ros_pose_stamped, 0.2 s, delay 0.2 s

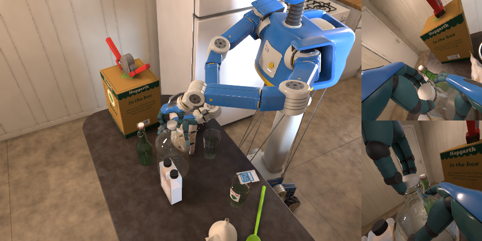R 687 257 1107, 60 61 -52, 71 -70 1, 96, tips 16 -28 113, 21 112 120, 4 121 115. L 689 255 1197, 0 0 -100, -87 50 0, 36, tips 15 -17 124, 23 -70 125, 6 -68 125. Base. Camera 867 1067 2017, -19 -70 -69, -97 26 0
right_pose: {position: {x: 0.6867, y: 0.2567, z: 1.1074}, orientation: {x: -0.804, y: -0.338, z: -0.452, w: 0.187}}
right_gripper: {position: 0.0960}
right_thumb: {thumb_x: 0.0161, thumb_y: -0.0275, thumb_z: 0.1134}
right_index: {index_x: 0.0215, index_y: 0.1122, index_z: 0.1199}
right_middle: {middle_x: 0.0041, middle_y: 0.1210, middle_z: 0.1155}
left_pose: {position: {x: 0.6894, y: 0.2546, z: 1.1971}, orientation: {x: -0.501, y: 0.865, z: 0.000, w: 0.000}}
left_gripper: {position: 0.0363}
left_thumb: {thumb_x: 0.0152, thumb_y: -0.0173, thumb_z: 0.1244}
left_index: {index_x: 0.0234, index_y: -0.0696, index_z: 0.1253}
left_middle: {middle_x: 0.0060, middle_y: -0.0677, middle_z: 0.1249}
base: {forward: 0.0000, left: 0.0000, turn_left: 0.000}

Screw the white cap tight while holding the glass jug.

right_pose: {position: {x: 0.6866, y: 0.2571, z: 1.1064}, orientation: {x: -0.804, y: -0.338, z: -0.452, w: 0.187}}
right_thumb: {thumb_x: 0.0142, thumb_y: -0.0148, thumb_z: 0.1198}
right_index: {index_x: 0.0203, index_y: 0.0966, index_z: 0.1254}
right_middle: {middle_x: 0.0041, middle_y: 0.1094, middle_z: 0.1198}
left_pose: {position: {x: 0.6873, y: 0.2527, z: 1.1962}, orientation: {x: -0.175, y: 0.985, z: 0.003, w: -0.004}}
left_gripper: {position: 0.0213}
left_thumb: {thumb_x: 0.0151, thumb_y: -0.0265, thumb_z: 0.1231}
left_index: {index_x: 0.0237, index_y: -0.0648, index_z: 0.1246}
left_middle: {middle_x: 0.0061, middle_y: -0.0642, middle_z: 0.1239}
